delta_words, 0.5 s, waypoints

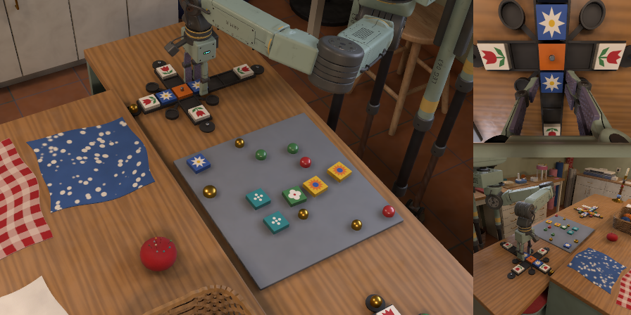R -47 1025 1231, -1 100 0, -50 -1 87, 48. Camera 1054, 4 73 69, 100 -5 0

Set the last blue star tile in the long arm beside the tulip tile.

R right 4 up 33 near 71 ccw 2
